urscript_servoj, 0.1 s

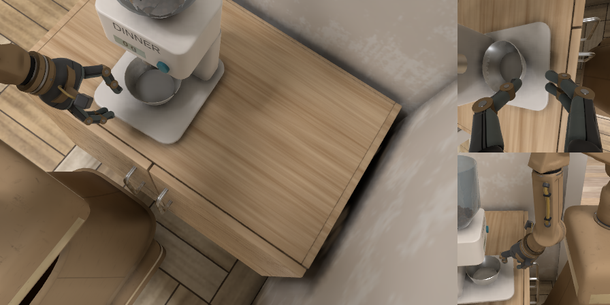R joints -29 56 129 -122 44 -52, 341 6 90, 40 -43 -81, -91 -13 -39, 30, tips 0 -23 122, 10 21 123, -10 22 123. Torso joints 293. Camera 193 -285 718, 29 10 -95, 56 -83 8
servoj([-0.4976, 0.9751, 2.2573, -2.1352, 0.7655, -0.9099])
rq_move(183)
set_thumb([0.000, -0.023, 0.122])
set_index([0.010, 0.021, 0.123])
set_middle([-0.010, 0.022, 0.123])
set_torso([0.293])

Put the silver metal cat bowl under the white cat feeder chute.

servoj([-0.5980, 0.9078, 2.3731, -2.0917, 0.7678, -0.8356])
rq_move(164)
set_thumb([0.000, -0.027, 0.122])
set_index([0.010, 0.026, 0.123])
set_middle([-0.010, 0.026, 0.123])
